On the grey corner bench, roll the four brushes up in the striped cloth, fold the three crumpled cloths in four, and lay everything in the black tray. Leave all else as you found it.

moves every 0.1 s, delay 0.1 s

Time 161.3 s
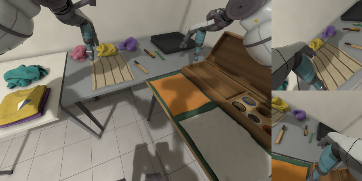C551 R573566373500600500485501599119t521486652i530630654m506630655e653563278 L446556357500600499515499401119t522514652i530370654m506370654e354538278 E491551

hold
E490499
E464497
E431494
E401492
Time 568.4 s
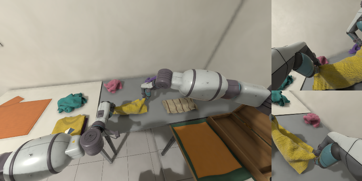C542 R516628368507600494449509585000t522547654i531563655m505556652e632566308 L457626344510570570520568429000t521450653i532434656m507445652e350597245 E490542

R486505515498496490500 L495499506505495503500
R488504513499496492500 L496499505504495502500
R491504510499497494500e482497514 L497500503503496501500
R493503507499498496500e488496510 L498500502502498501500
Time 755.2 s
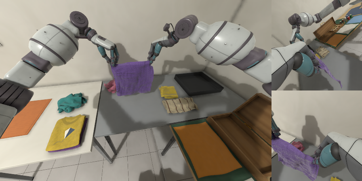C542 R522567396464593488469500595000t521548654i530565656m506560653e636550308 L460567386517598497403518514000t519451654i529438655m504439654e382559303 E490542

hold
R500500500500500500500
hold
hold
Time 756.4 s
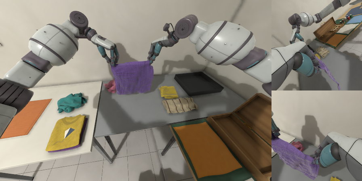C542 R522567396464593489470500595000t521548654i530565656m506560653e636550308 L460566386517598498403518514000t519451654i529438655m504439654e382559303 E490542

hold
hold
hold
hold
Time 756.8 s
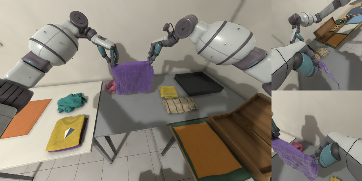C542 R522567396464593489470500595000t521548654i530565656m506560653e636550308 L460566386517598498403518514000t519451654i529438655m504439654e382559303 E490542

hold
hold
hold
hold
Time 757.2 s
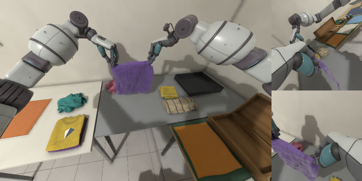C542 R522567396464593489470500595000t521548654i530565656m506560653e636550308 L460566386517598498403518514000t519451654i529438655m504439654e382559303 E490542

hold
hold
R500500500 L499501500
R499505503 L499505503
R497510507501500500500 L498510507
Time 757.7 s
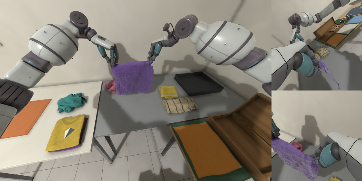C542 R522567397464593489470500595000t521548654i530565656m506560653e635551308 L460567386517598498403518514000t519451654i529438655m504439654e382559303 E490542

R496517510502500501500 L497517511500501501500
R495520511 L496521512500502501500
R495522509502500501500 L497522510
R496520507 L498521507500501500500e503505501
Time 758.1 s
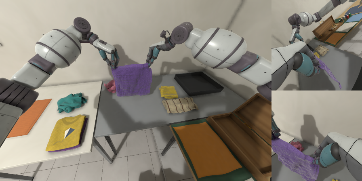C542 R520575401463593491469497595000t521548654i530565656m506560653e634554309 L459575390517599497403517516000t519451654i529438655m504439654e385562304 E490542

R497519504502500500500 L499519504500501500500
R498517501502500501500 L499517502500501500500
R499517497502500501500 L500516498
R501516494502499501500 L500515494500501500500
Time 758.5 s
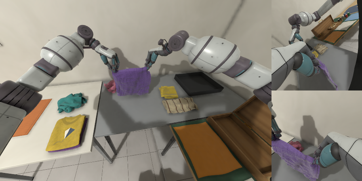C542 R519582402463592493469495595000t521548654i530565655m506560653e634557308 L459582392517598497403517517000t519451654i529438655m504439654e386564304 E490542

R501514489e509502491 L501514488
R501513483502499500500 L501513484500501500500
R502512480 L502512480
R503511477501499501500 L502511478500501500500
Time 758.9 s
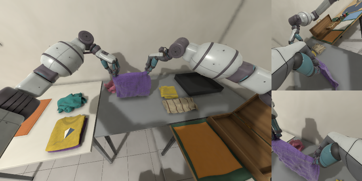C542 R520588397462593495468492594000t521548654i530565655m506560653e637559304 L459588386517599497403517518000t519451654i529438655m504439654e383568301 E490542

R504512477501499501500 L503512476500502500500e485510486
R505512477501499501500 L503512477e486509487
R504512478501499500500 L504513478e488510487
R503513479501499500500 L503513480499501500500e490510488
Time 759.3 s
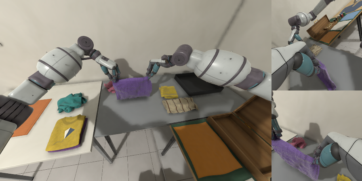C542 R521593387461592496467490594000t521548654i530565655m506560653e643560298 L460593376516599497403517520000t519451654i529438655m504439654e376573295 E490542

R503514481501499501500 L503513481
R503515482 L503514482
R503514483500499500500 L503514483
R503514483 L503514484
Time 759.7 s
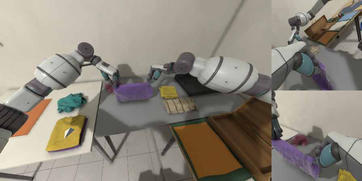C542 R522599379461592497466488593000t521548654i530565655m506560653e648561292 L462599368516599496404517521000t519451654i529438655m504439654e372577290 E490542

R503515483500499500500 L502514483
R503515483501499501500 L503515483
R503514483501499501500 L503515483
R504514483 L503515483e491507488
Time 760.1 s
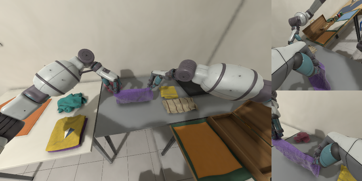C542 R524605372461592498465487593000t521548654i530565655m506560653e651562286 L463605361516599496404517521000t519451654i529438655m504439654e369582285 E490542

R503515484500499500500 L502514483e491506488
R503515484 L502514483e492507488
R503514484501499500500 L502515484e493508488
R503514483 L503515484e494508488
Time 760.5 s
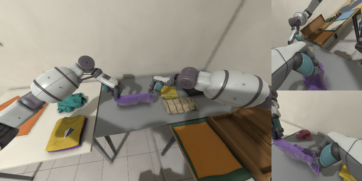C542 R525612364461592498464486592000t521548654i530565656m506560653e655562280 L464612353516599496404517521000t519451654i529438655m504439654e365586279 E490542

R503515483 L503515483e494508488
R503515483 L503514483e494507488
R503516483 L503514483
R503514483 L503514483
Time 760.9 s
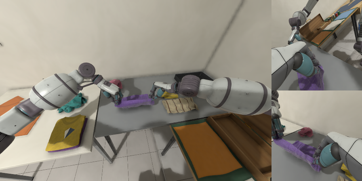C542 R526618357461592498464486592000t521548654i530565656m506560653e657562277 L466617347516599496404517521000t519451654i529438655m504439654e363588275 E490542

R503515483 L502515483
R503515484 L502515484
R503515483 L503515484
R503514484 L503515483
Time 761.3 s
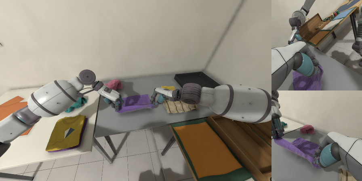C542 R527624350461592498464486592000t521548654i530565656m506560653e659562272 L467624340516599496404517521000t519451654i529438655m504439654e361591270 E490542

R503513486 L502513485
R502511488 L502510488
R502508491 L502508491
R501506493 L501506494
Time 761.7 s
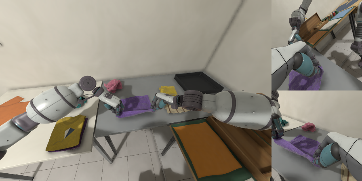C542 R528629344461592498464486592000t521548654i530565656m506560653e660562269 L468629334516599496404517521000t519451654i529438655m504439654e359594265 E490542

L501503497
L500501499
hold
hold
hold
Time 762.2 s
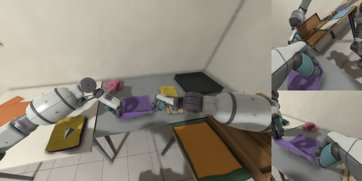C542 R529630343460592498464486592000t521548654i530565656m506560653e661562268 L468630332517599496404517521000t519451654i529438655m504439654e359595264 E490542

R500499504499500500500 L500499503
R499497509498500499500e497498509 L499497508500501499500e501496505
R498495515497501498500 L498495514
R496495519496502497500 L497495517500501499500
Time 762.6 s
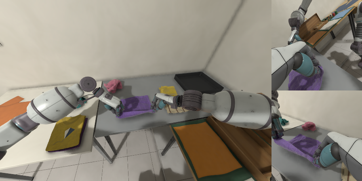C542 R528629345461592496464488592000t521548654i530565656m506560653e660562270 L468629335517598496404518521000t519451654i529438655m504439654e359594265 E490542

R496496520495502497500 L497496519
R497496520495502497500 L497497518500501499500
R497496520495502497500 L498497518
R497497520495502497500 L498498518501501499500
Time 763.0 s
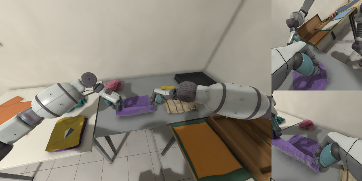C542 R527628354465593491466497594000t521548654i530565655m506560653e656564277 L467627342519598495405519523000t519451654i529438655m504439654e362594269 E490542

R497498520495502497500 L497498518501501499500
R496499520495502497500 L497499518500501499500
R496500520496503497500 L497500519500501498500
R497502520496503497500m501490495 L497502519500501498500
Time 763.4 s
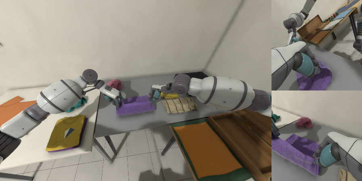C542 R526627362469594484469505595000t521548654i530565655m506560653e651566285 L466627350521598495405521524000t519451654i529438655m504439654e366594274 E490542

R497503519496503498500 L497504518499502498500e509499511
R496505519496503498500e487502517 L497505518499502497500
R497506520497503498500 L497506519499501497500
R496506520497503498500 L497507519500501498500
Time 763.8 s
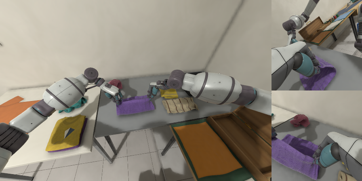C542 R524629370471594480473512596000t521548654i530565655m507560654e645568292 L464629358525597493407526526000t519451654i529438655m504439654e370594278 E490542

R497509518496503498500 L496508518500501498500
R496508518496503498500 L497508518500502497500
R497508519496503497500 L497509518499502497500
R497509518496503498500 L497509517499501498500
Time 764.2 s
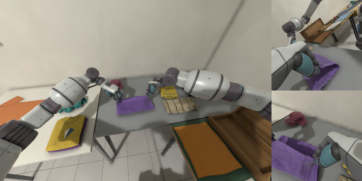C542 R523632378473593475478519596000t521548654i530565655m507560654e640571299 L463632366529595492409530528000t519451654i529438655m504439654e375595283 E490542

R497510517496503498500 L497510516500501498500
R498511516497503499500 L498511515500501497500
R497511516497503499500 L498512515499501497500
R498512516496503499500 L497512515
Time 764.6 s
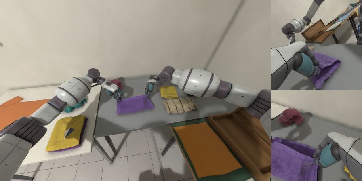C542 R522637386474592471483525595000t521548654i530564655m507560653e632574305 L462637373533594490411535529000t519451654i529438655m504439654e383597288 E490542

R498511514496502499500 L497511513500500499500
R499511511497502499500e491501508 L498510511500500498500e509499508
R498508508498502500500 L499508508
R499505506499502500500 L499505505500501499500
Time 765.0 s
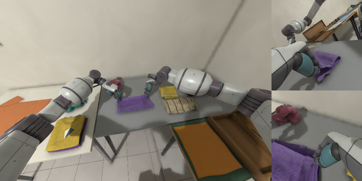C542 R521641390474591467486530594000t521548654i530564655m507560653e628575308 L461641378535593489412537529000t519451654i529438655m504439654e386597291 E490542

L500503502
hold
hold
hold
R500500501
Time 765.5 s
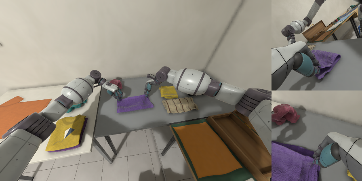C542 R521642391473590467487531594000t521548654i530564655m507560653e627575309 L461642379536593489412537529000t519451654i529438655m504439654e388597292 E490542

hold
R500502502500500499500 L500502501
R499504502 L500505502
R499506504500499499500 L500508502499500500500
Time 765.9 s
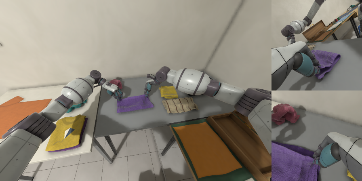C542 R521643392474591467487531594000t521548654i530564655m507560653e626576310 L461643379536593489412537529000t519451654i529438655m504439654e389597292 E490542

R499507505500499498500 L500509502
R499507505 L500508502
R499506504500500498500 L499507502
R499504503 L500505501
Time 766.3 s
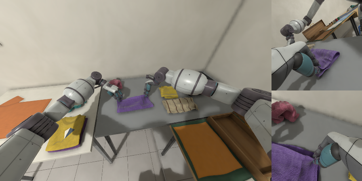C542 R521646394476591466487531594000t521548654i530564655m507560653e624577311 L461646380536593488412538529000t519451654i529438655m504439654e391598293 E490542

R499502502 L500503500
R500502501 L500502500
R500501500
hold
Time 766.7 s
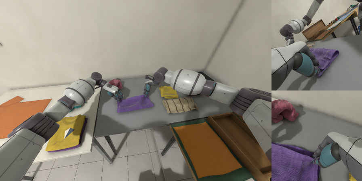C542 R520646395477591466487531594000t521548654i530564655m507560653e623577312 L461647380536593488412538529000t519451654i529438655m504439654e391598293 E490542

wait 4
Rt505536484i499475488m500491495 Lt507464484m503510495
Rt503524490i499485493m499498497 Lt505476490i500512495m502502497
Rt501503497i500504498m499511500 Lt503498497i500495499m501489500
Rt501488499i501514500m500518501 Lt502512500i500483501m500486500
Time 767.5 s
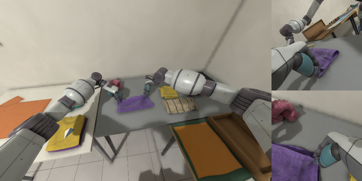C542 R520646394477591466487531594000t521549653i529566655m506561653e623577312 L461647380536593488412538529000t520451653i531437655m505437654e391598293 E490542

Rt501485500i501517500m500518502 Lt502515500i499482500m501483501
Rt500486501i500512500m500512501 Lt502514501i499486499
Rt500495501i500503500m500504501 Lt500505500i500496499m500495500
hold
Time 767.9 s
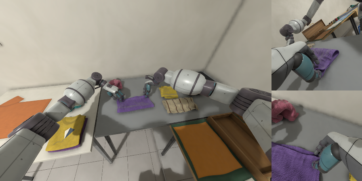C542 R520646395477591466487531594026t521535653i530582655m506581654e623577312 L461647380536593488412538529026t522465653i529419654m506419654e391598293 E490542

Rt500501500m500499500 Lt500499500m500501500
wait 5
R501499501501500500500 L499499501
R503494504502499500500 L495494502500499501500
R504488508502498499500 L490489504501498502500
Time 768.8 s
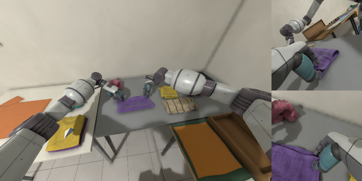C542 R521646395477592467487530594024t521536653i530581655m506581654e623577312 L461647380536593488412538529025t522465653i530419654m506420654e391598293 E490542

R504482510503496499500 L486483505501498503500
R503480508504494499500 L485481505501497503500
R502482504505490499500 L487481505501494503500e485488497
R500485501505487499500 L491484504500492502500e484491494
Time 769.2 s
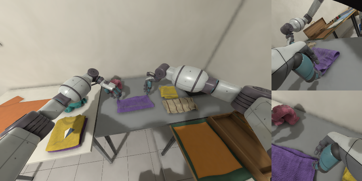C542 R522638399481594471478525594024t521536653i530581655m506581654e624574312 L454639383531595491409533524025t522465653i530419654m506420654e386594292 E490542

R498486499505485499500 L493484503500492502500
R497488497504485499500 L494486503500491502500
R496488497504485499500e502492501 L495486504501491502500
R497489496505485499500 L495487503500491502500
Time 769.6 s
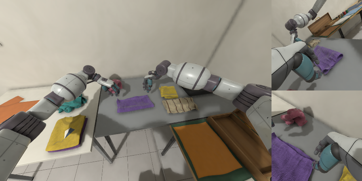C542 R522633398488596474460520590024t521536653i530581655m506581654e625572312 L452633384529595495406530513025t522465653i530419654m506420654e381592290 E490542

R497489496505485499500 L496487502500491502500
R496491495504485500500 L496488502501491503500
R496492495504485500500 L497489502501492503500
R496493495505485499500 L497489502500492502500
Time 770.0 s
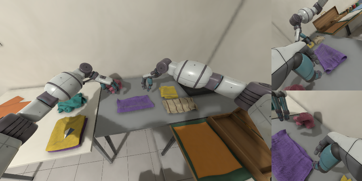C542 R520629396495598479441514580024t521536653i530581655m506581654e625570313 L450628386526597499403526501025t522465653i530419654m506420654e376590287 E490542

R495494495505485499500 L497488501500491502500
R494496494504485499500 L497489500500491502500
R495497494504485499500 L496488499501491502500
R495498494504485499500 L496488499501491502500e486492491
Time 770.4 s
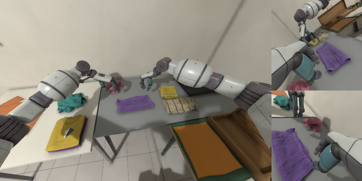C542 R518627394501599486423510563024t521536653i530581655m506581654e625570313 L448623386522598503403522487025t522465653i530419654m506420654e370587283 E490542

R494499493504485501500e499499501 L496488499500489502500e485491489
R493500493503484502500 L496488499500486501500e485493488
R493500492502484502500 L495488499500485500500e484495486
R492501491501484501500 L495488498500485500500e485494486
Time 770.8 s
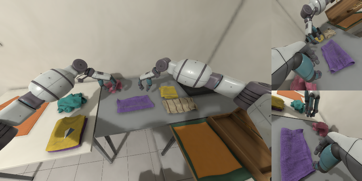C542 R516626391502600492410505544024t521536653i530581655m506581654e624570313 L446618386519598506407520469025t522465653i530419654m506420654e363584278 E490542

R491501490501485501500 L495488498500485500500e486493487
R490500490502485502500 L496487499500485500500e486492488
R489502489502484502500 L496489499500485500500
R489501489502484502500 L496488499500485500500
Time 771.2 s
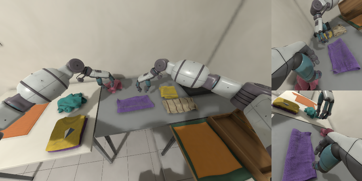C542 R512627387501600494403503525024t521536653i530581655m506581654e623571314 L445613385517598509415519451025t522465653i530419654m506420654e359581274 E490542

R488500488501485502500 L495488498500485500500
R487502486501485502500 L495489498500485501500
R486503486502484501500 L496489499500486501500
R486504486502485501500e490503505 L496489499500486500500
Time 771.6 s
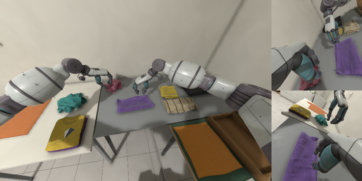C542 R507627382500600497400500502024t521536653i530581655m506581654e620574315 L443608385513598512428518433025t522465653i530419654m506420654e354578270 E490542

R487504488501487501500e491502505 L495490499500487500500
R489502489501489502500 L497491499500489500500
R492503492501491501500 L498495499500492501500
R495501495501494501500 L498496500500495501500
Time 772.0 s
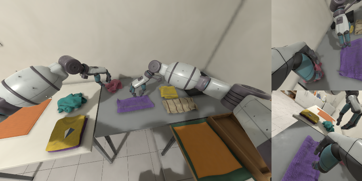C542 R502629377498600500401498484024t521536653i530581655m506581654e616576317 L441605385511598514441518421025t522465653i530419654m506420654e352576268 E490542

R497501498500497500500 L499498500500497500500
hold
hold
Rt500499500
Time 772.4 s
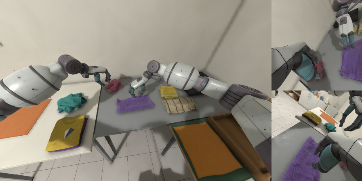C542 R500629376498600500402498480024t521536653i530581655m506581654e615577318 L440604385510598514444517419025t522465653i530419654m506420654e352575267 E490542

R498501499t500496500i500504499m500504500
R496504498t500492500i500507499m500507500
R494507497t500490500i500510500m500510500
R493508497t500489500i500511500m500511500
R492509496t500489500i500511500m500511500
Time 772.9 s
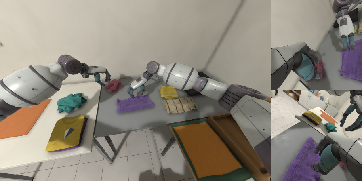C542 R499630376498600500402498480039t521528653i530588654m506588654e614578318 L440604385510598514444517419025t522465653i530419654m506420654e352575267 E490542

R493510496t500489500i500511500m500511500
R494510497t500491500i500508500m500508500
R495510498
R496510498500500501500
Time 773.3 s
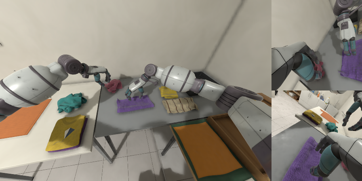C542 R496634374498600500402498480066t521515653i530601654m506601655e612580318 L440604385510598514444517419025t522465653i530419654m506420654e352575267 E490542

R496510499
R497510499
R498511499
R499512499e499502500
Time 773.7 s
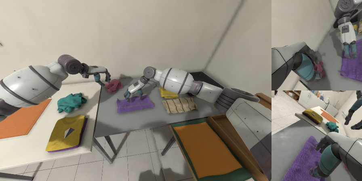C542 R494639374497600500402497480070t521513653i530603654m506603654e611582318 L440604385510598514444517419025t522465653i530419654m506420654e352575267 E490542

R499511499
R500511500500500500500
R500512500
R500511500
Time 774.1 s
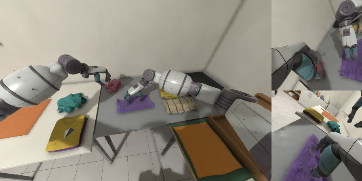C542 R494644373497600500402497480070t521513653i530603654m506603654e610584318 L440604385510598514444517419025t522465653i530419654m506420654e352575267 E490542

R499509500
R500507500
R500505500
hold
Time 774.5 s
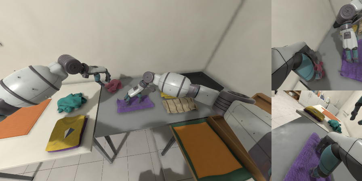C542 R494648373497600500402497480070t521513653i530603654m506603654e610586317 L440604385510598514444517419025t522465653i530419654m506420654e352575267 E490542

hold
hold
R500501500
R500503500
R500504500
